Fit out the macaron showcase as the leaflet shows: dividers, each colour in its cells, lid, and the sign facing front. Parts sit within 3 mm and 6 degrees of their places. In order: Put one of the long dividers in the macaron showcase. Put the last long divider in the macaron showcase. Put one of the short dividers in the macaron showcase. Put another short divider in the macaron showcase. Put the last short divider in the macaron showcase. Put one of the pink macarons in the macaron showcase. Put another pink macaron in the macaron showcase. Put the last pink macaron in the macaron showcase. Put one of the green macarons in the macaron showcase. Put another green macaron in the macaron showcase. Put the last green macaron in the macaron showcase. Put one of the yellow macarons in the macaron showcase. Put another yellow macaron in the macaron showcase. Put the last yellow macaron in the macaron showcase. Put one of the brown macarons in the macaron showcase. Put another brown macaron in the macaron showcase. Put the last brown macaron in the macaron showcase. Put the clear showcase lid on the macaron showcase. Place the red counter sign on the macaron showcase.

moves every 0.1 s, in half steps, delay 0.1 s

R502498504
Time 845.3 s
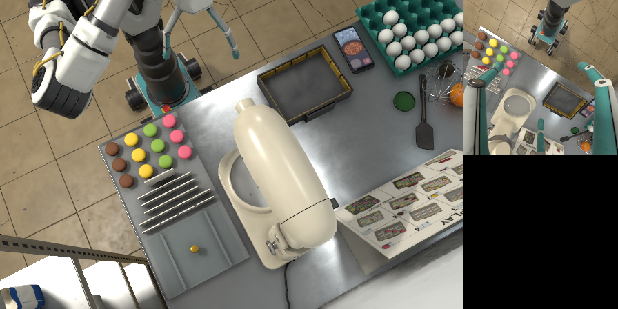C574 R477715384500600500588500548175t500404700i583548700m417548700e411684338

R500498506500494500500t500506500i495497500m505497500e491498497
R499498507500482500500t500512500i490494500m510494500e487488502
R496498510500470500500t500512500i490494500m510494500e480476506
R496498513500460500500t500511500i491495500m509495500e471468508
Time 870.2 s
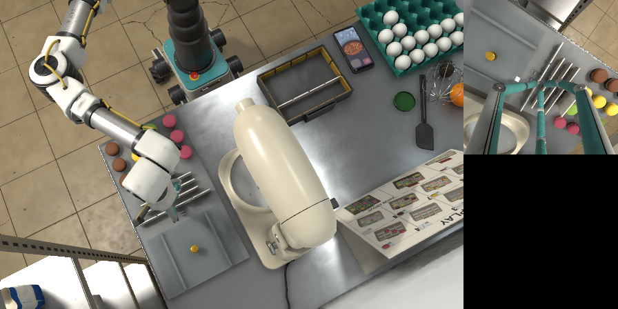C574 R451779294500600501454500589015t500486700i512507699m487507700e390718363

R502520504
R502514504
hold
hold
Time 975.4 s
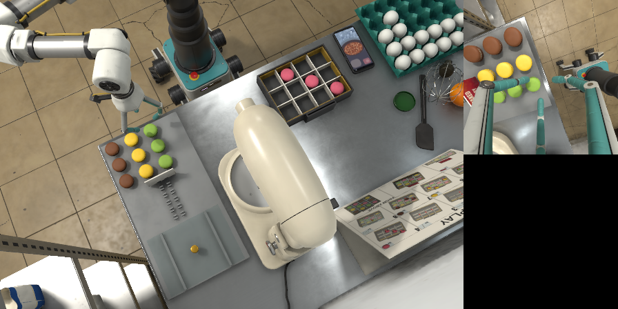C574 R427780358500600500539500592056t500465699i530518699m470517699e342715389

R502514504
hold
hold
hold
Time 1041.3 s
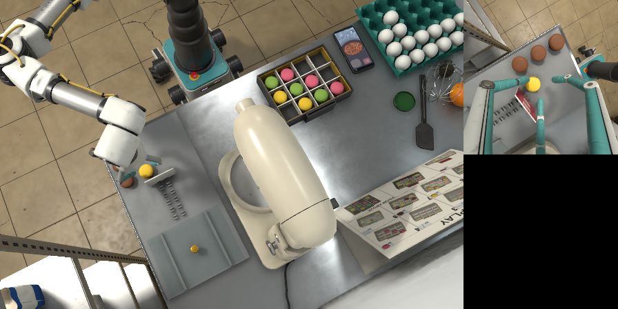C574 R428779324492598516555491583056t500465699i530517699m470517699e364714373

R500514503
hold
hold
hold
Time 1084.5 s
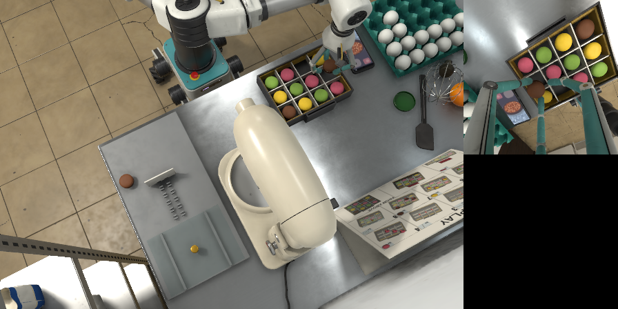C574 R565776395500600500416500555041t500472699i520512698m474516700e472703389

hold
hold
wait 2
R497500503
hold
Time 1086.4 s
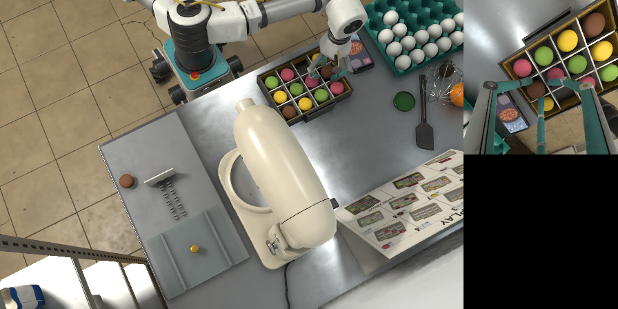C574 R564783395500600500416500555041t500472699i520512698m474516700e472707388

hold
Rt500502500m503495499
Rt500501500m501498500
Rt500499500i501500500m499500500
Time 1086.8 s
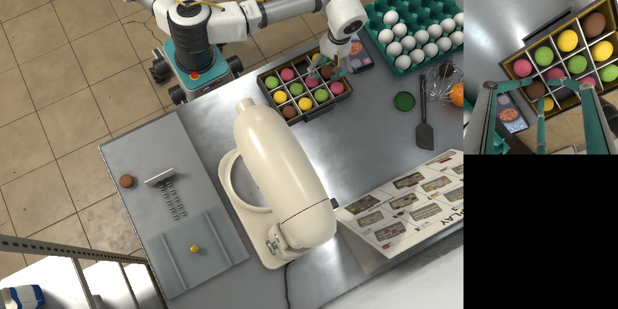C574 R564783395500600500416500555042t500472699i520512698m475516700e472707388

Ri501501500m499501500
Rt500498500i502501500m498501500
Rt500498500i503502500m497501500
Rt500496500i506504500m495502500
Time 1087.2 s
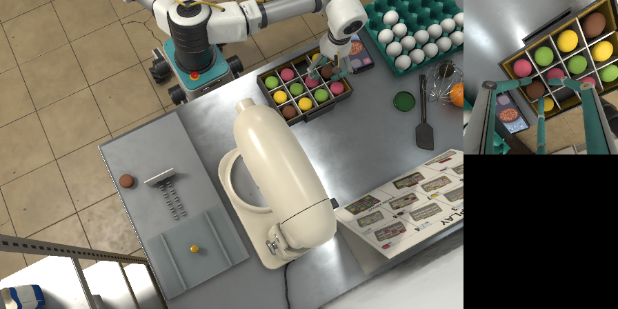C574 R564783394500600500416500555045t500469699i522513698m474517699e472707388

Ri507504501m494502500
Rm495502500
Rt500499500i503501501m496501501
hold
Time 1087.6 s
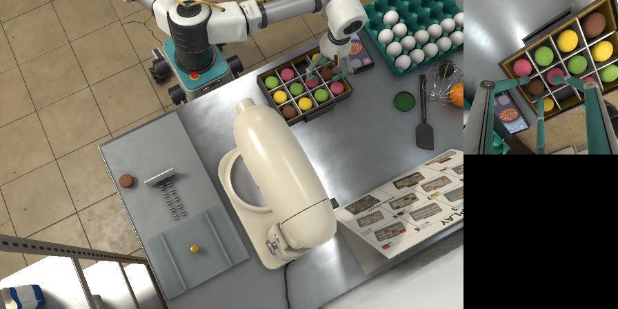C574 R564783395500600500416500555057t500466699i529517699m468519699e472707388

Ri501500500
Rm499500500
Rm503499499
hold
hold
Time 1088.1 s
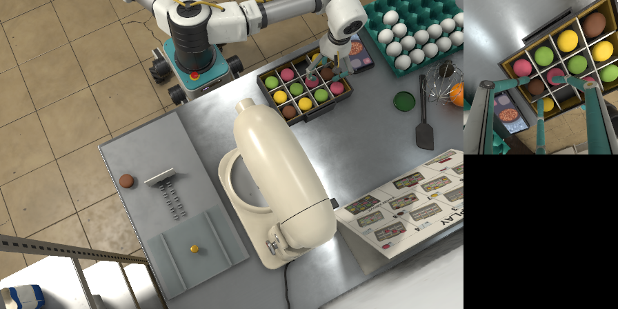C574 R564784395500600500416500555057t500466699i530517699m468518699e472707388

R500490503
R500482503497500500500
R500472500492500500500
R501468496485500502500
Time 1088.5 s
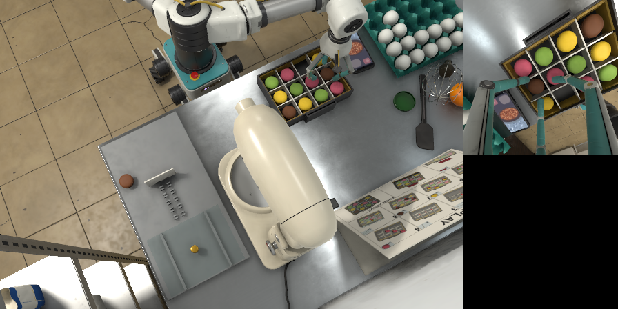C574 R564782394500600499416501555057t500466699i530517699m469518699e472706388

R502472483475500501500
R502482472468500503500
R503492462463500501500
R504498460465500503500
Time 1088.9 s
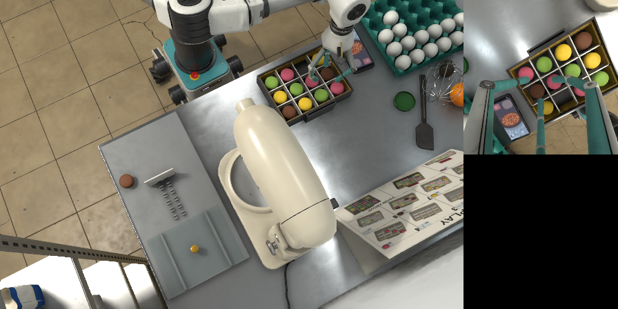C574 R565778390499599484416508554057t500466699i530517699m469518699e473702391

R504504469473500502500
R502508477483500501500e507496510
R500510489
R498508496
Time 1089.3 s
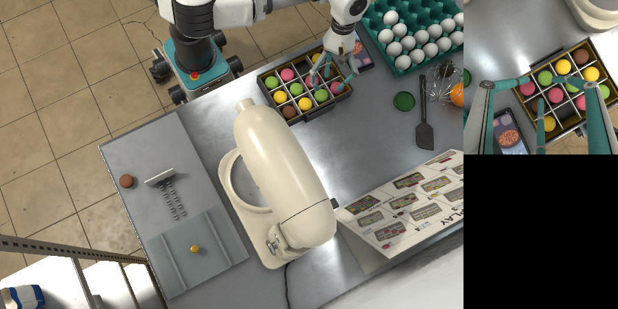C574 R565779383498595470416515552057t500466699i530517699m469518699e475700394

R499506501
hold
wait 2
R500504503
R500510503
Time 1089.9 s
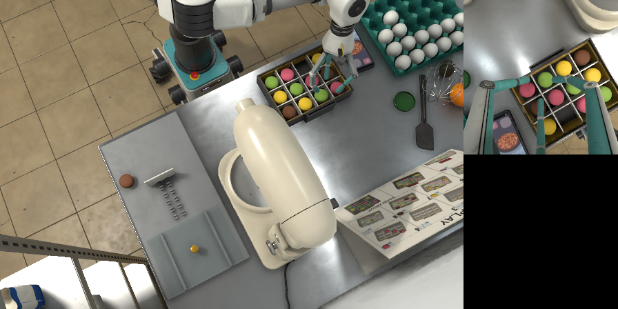C574 R565780382499595469416516552057t500466699i530517699m469518699e475700393

R500512503
R500510503
R500506503
hold
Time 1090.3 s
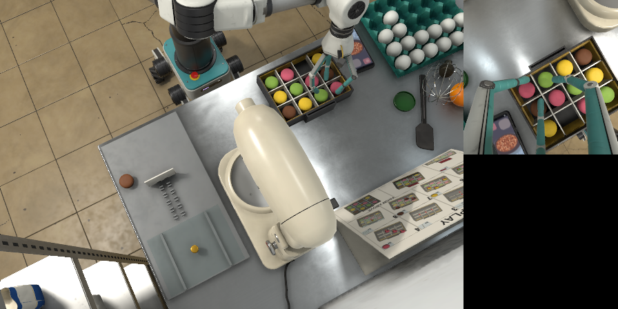C574 R565782382498595469416516552057t500466699i530517699m469518699e475701393

R500500506
hold
R502498507
R502498507
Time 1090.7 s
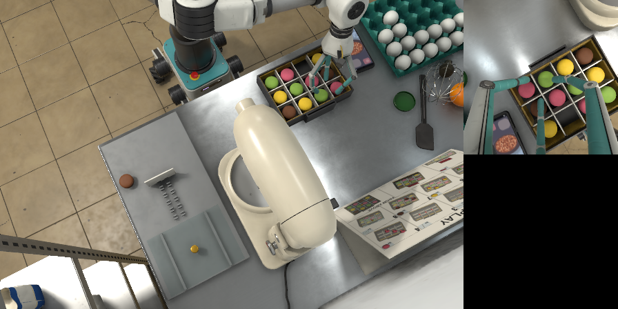C574 R565782383499595469416516552056t500466699i530517699m470518699e475702393

hold
Rm500500501
R500494503
R499490501m499500501
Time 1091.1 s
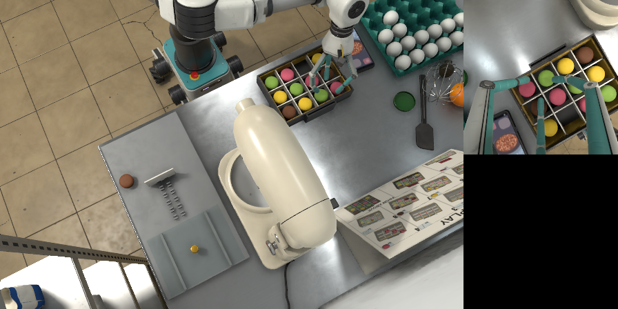C574 R566782383499595469416516552056t500466699i530517699m471517699e476702394

R499482501
R500478503
R500478503
R500484503
